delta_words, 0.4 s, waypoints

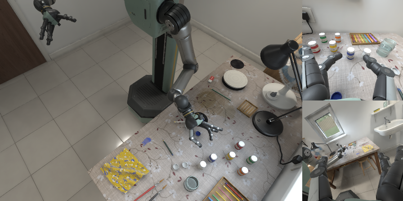R -444 545 791, 63 11 -77, -75 33 -57, 126, tips 0 -76 145, 23 102 129, 0 74 147, -23 102 129. L 278 870 333, 48 29 -82, -86 -1 -51, 53, tips 0 36 145, 23 -101 131, 0 -34 147, -23 -101 131. Camera 965, 0 83 55, 100 0 0

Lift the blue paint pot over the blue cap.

R right 0 tipaway 0t500500500i500500500r500500500 L right 6 down 7 away 7 tipaway 1 ccw 2 open 1t500500500i500499499m500499500r500499499
